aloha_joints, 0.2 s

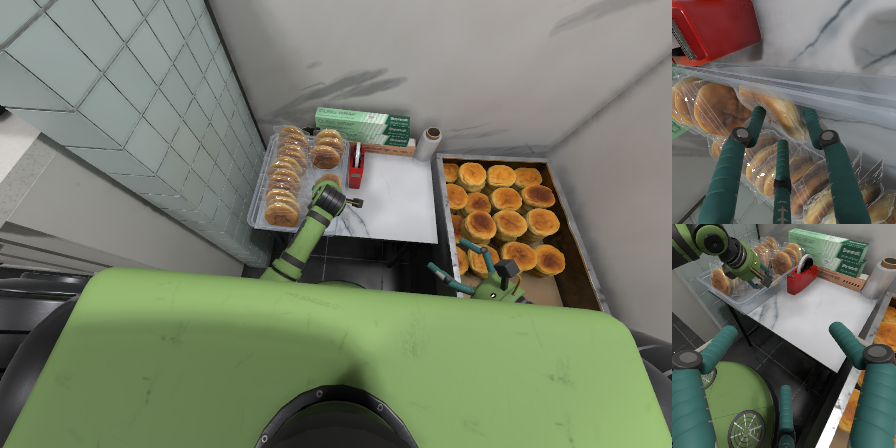R joints -66 28 25 135 -74 35 -113, 263 -228 185, 70 59 -41, 72 -54 45, 100. L joints 3 -6 -26 94 -28 -70 137, 501 74 50, 60 13 -79, -74 -28 -61, 48. Torso joints 550. Camera 109 6 695, 39 4 -92, 9 -100 0
[0.057, -0.111, -0.454, 1.643, -0.491, -1.219, 2.394, 0.47, -1.154, 0.486, 0.434, 2.357, -1.290, 0.607, -1.969, 0.98, 0.550]

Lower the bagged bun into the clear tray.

[0.044, -0.116, -0.482, 1.822, -0.485, -1.368, 2.313, 0.59, -1.154, 0.486, 0.433, 2.356, -1.291, 0.607, -1.970, 0.98, 0.550]
